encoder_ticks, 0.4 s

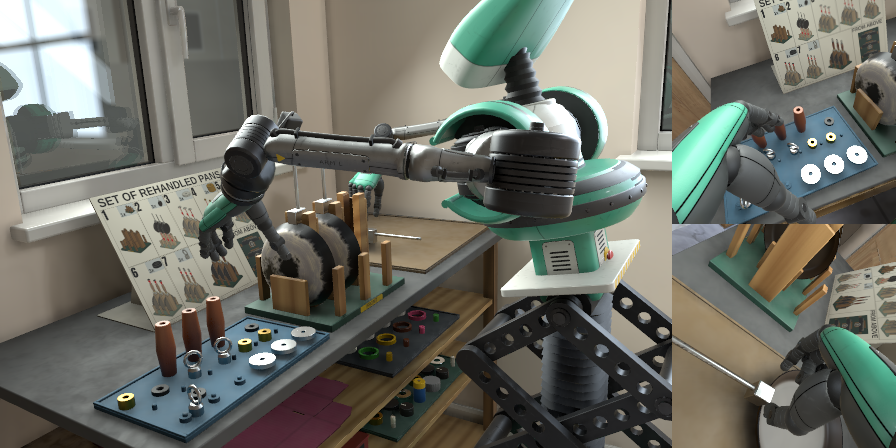R joints 107 56 -101 84 129 -67 -73, 549 -213 107, 4 1 -100, -2 100 1, 26, tips 15 18 124, 15 75 126, 7 44 74, -10 40 66, -21 39 59. L joints 91 126 -73 111 130 -65 -10, 338 483 232, 0 -43 -91, -100 0 1, 96, tips 15 12 123, 21 -106 124, 4 -106 125, -13 -107 122, -28 -104 102. Torso joints 178. Base. Camera -275 1145 490, 55 -80 -25, -83 -56 -6
3263,2682,898,3007,3511,1287,1214,26,15,18,124,15,75,126,7,44,74,-10,40,66,-21,39,59,3088,3485,1222,3314,3530,1311,1930,96,15,12,123,21,-106,124,4,-106,125,-13,-107,122,-28,-104,102,178,0,0,2048

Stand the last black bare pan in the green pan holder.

3212,2681,896,3004,3493,1328,1193,26,14,18,124,15,75,126,7,44,74,-10,40,66,-22,39,58,3088,3485,1222,3313,3530,1311,1930,96,15,12,123,21,-106,124,4,-106,125,-13,-107,122,-28,-104,102,178,0,0,2048
